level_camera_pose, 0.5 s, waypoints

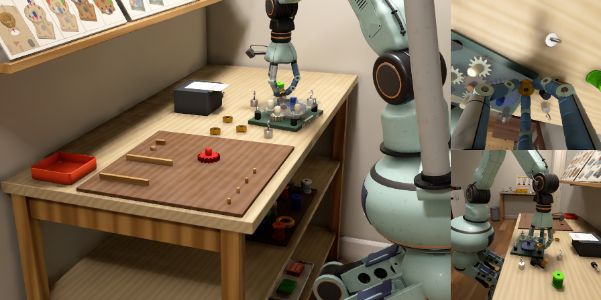R 158 492 1777, 1 100 0, 53 0 85, 24, tips 0 -20 146, 17 11 146, -17 10 146. Base. Camera 554, 0 36 93, 100 1 0
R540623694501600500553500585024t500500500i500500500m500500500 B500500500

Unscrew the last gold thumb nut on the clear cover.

R539623694500600500442500581010t500509496i486490493m514494494
